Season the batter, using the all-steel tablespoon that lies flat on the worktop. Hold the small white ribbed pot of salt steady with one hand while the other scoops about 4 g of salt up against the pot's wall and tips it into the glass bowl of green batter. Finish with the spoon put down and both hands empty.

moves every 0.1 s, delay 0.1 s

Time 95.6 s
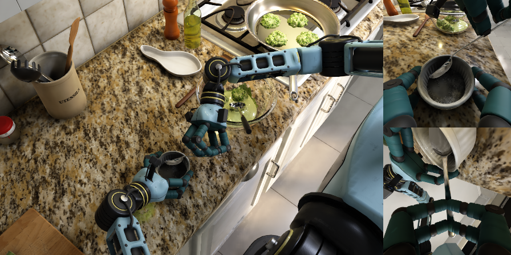C555 R505681353484546413574564519000t519495609i519505609m481506608r481496608e590651410 L486699357549553569582500442081t518547631i519450631m481452631r481545631e494661251

R503504494511501501500
R502503496508501500500
R502503495510501500500
R502506491514501501500
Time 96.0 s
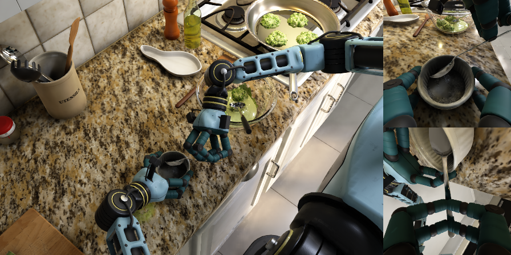C555 R506683351483555418574562526000t519495609i519505609m481506607r481496608e590649412 L485699357549553569582500443081t518547631i519450631m481452631r481545631e494661251

R502508488518501501500
R503509488520500502500
R503508489521499502500
R504508491521497502500
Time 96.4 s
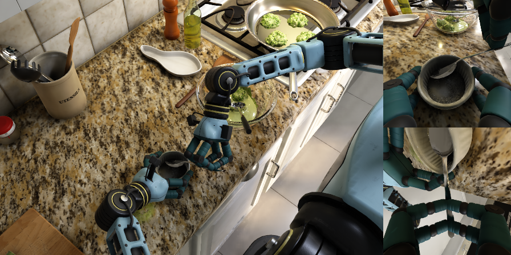C555 R507686347483571431573556539000t519495609i519505609m481506607r481496608e588646413 L485699357549553570582500443081t518547631i519450631m481452631r481545631e494661251

R504508492521495502500
R504508493522494503500
R505507495522493504500
R506506497521491504500
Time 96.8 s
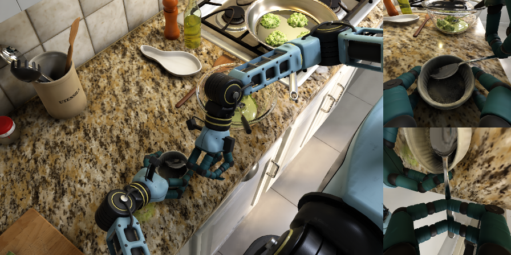C555 R507689345484583447569548554000t519495609i519505609m481506607r481496608e582642413 L485699357549553570582500443081t518547631i519450631m481452631r481545631e494661251

R507506499520490504500
R507505500520490504500
R506504499520491503500
R505503498520492502500
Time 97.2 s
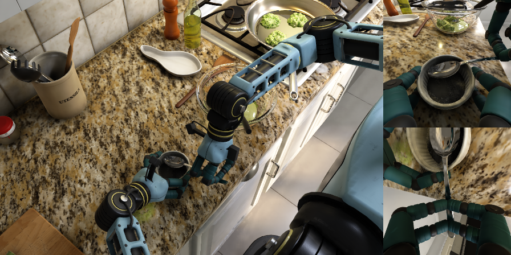C555 R509692346486593467559534573000t519495609i519505609m481506608r481496608e577638412 L485699357549553570582500443081t518547631i519450631m481452631r481545631e494661251

R504502497521493501500
R504501498521493500500
R504501498521493500500
R504501499521494500500
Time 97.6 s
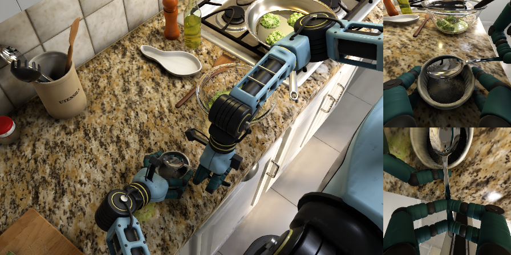C555 R510693345488599489553516583000t519495609i519505609m481506608r481496608e569634409 L485699357549553570582500443081t518547631i519450631m481452631r481545631e494661251

R503502499521495503500
R503503499520496506500
R503503500520497508500
R504503501519497508500
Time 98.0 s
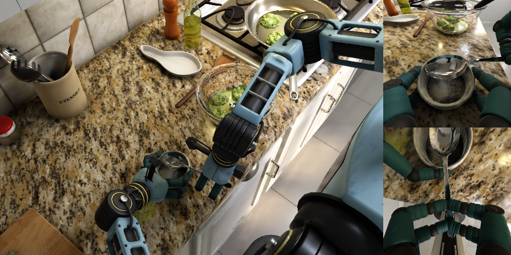C555 R511694346483598508549501587000t519495609i519505609m481506608r481496608e563631404 L485699357549553570582500443081t518547631i519450631m481452631r481545631e494661251

R503502501514498506500
R502501501
hold
R501500501501500501500
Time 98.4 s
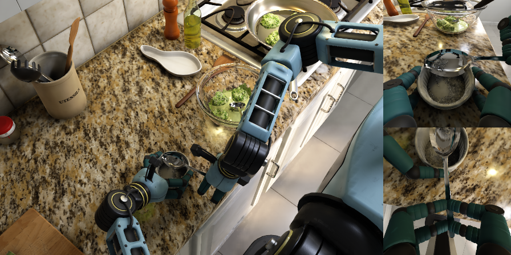C555 R511694346478596520548493588000t519495609i519505609m481506608r481496608e560630401 L485699357549553570582500443081t518547631i519450631m481452631r481545631e494661251

hold
hold
hold
hold
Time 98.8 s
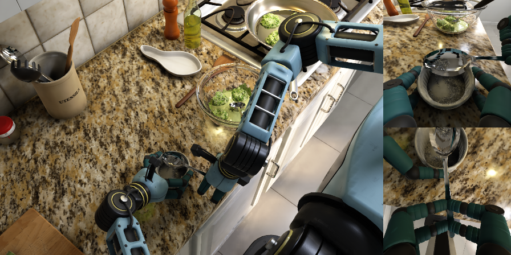C555 R511694347478595520548493587000t519495609i519505609m481506608r481496608e560630401 L485699357549553570582500443081t518547631i519450631m481452631r481545631e494661251

hold
hold
hold
hold
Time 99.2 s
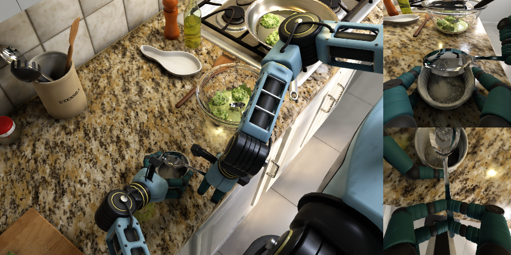C555 R511694347478595520548493587000t519495609i519505609m481506608r481496608e560630401 L485699357549553570582500443081t518547631i519450631m481452631r481545631e494661251

hold
hold
hold
hold
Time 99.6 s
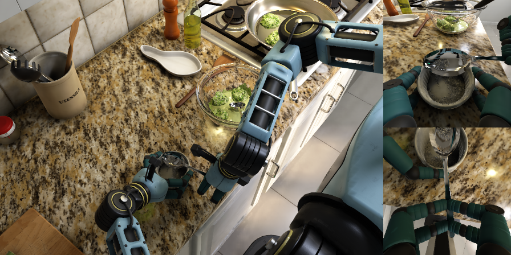C555 R511694347478595520548493587000t519495609i519505609m481506608r481496608e560630401 L485699357549553570582500443081t518547631i519450631m481452631r481545631e494661251

hold
hold
hold
hold
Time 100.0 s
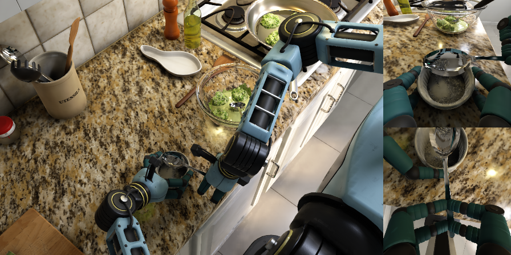C555 R511694347478595520548493587000t519495609i519505609m481506608r481496608e560630401 L485699357549553570582500443081t518547631i519450631m481452631r481545631e494661251

hold
hold
hold
hold
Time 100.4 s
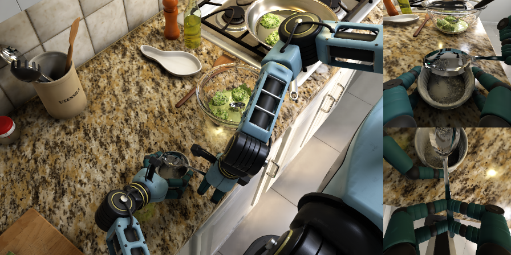C555 R511694347478595520548493587000t519495609i519505609m481506608r481496608e560630401 L485699357549553570582500443081t518547631i519450631m481452631r481545631e494661251

hold
hold
hold
hold
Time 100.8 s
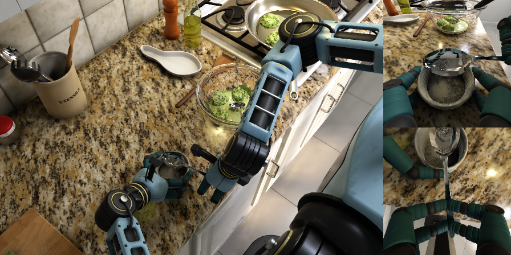C555 R511694347478595520548493587000t519495609i519505609m481506608r481496608e560630401 L485699357549553570582500443081t518547631i519450631m481452631r481545631e494661251

hold
hold
hold
hold
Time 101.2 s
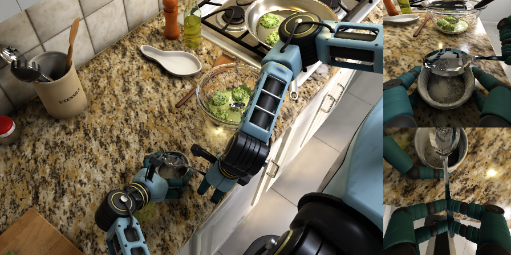C555 R511694347478595520548493587000t519495609i519505609m481506608r481496608e560630401 L485699357549553570582500443081t518547631i519450631m481452631r481545631e494661251

hold
hold
hold
hold
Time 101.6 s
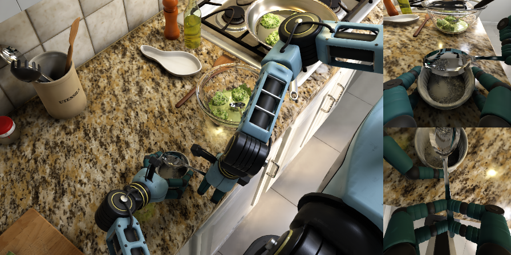C555 R511694347478595520548493587000t519495609i519505609m481506608r481496608e560630401 L485699357549553570582500443081t518547631i519450631m481452631r481545631e494661251

hold
hold
hold
hold
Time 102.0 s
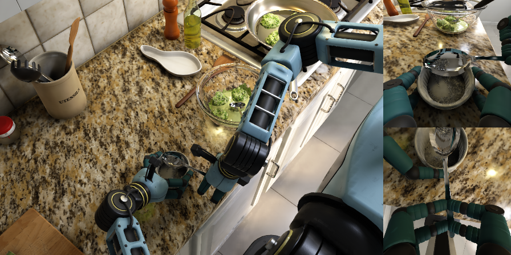C555 R511694347478595520548493587000t519495609i519505609m481506608r481496608e560630401 L485699357549553570582500443081t518547631i519450631m481452631r481545631e494661251

hold
hold
hold
hold
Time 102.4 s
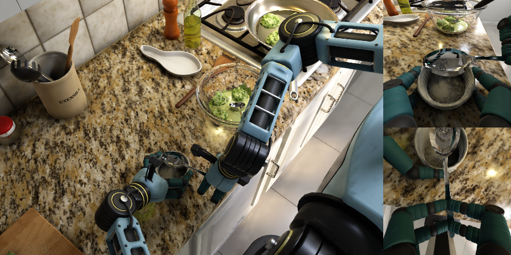C555 R511694347478595520548493587000t519495609i519505609m481506608r481496608e560630401 L485699357549553570582500443081t518547631i519450631m481452631r481545631e494661251

hold
hold
hold
hold
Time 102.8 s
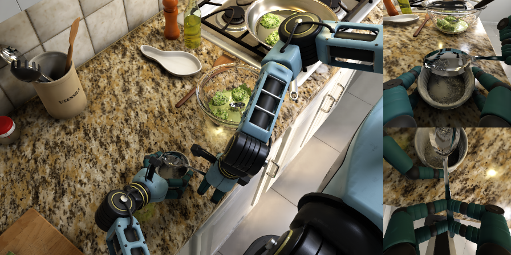C555 R511694347478595520548493587000t519495609i519505609m481506608r481496608e560630401 L485699357549553570582500443081t518547631i519450631m481452631r481545631e494661251

hold
hold
hold
hold
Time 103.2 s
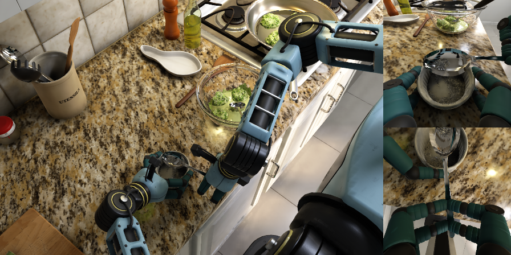C555 R511694347478595520548493587000t519495609i519505609m481506608r481496608e560630401 L485699357549553570582500443081t518547631i519450631m481452631r481545631e494661251

hold
R501491500497505503500 Lt501479499i499532498m499530497r499473497
R499483500494510506500 Li499532498m499530497r499473497
R498478502493515508500 Li499532498m499530497r499473497
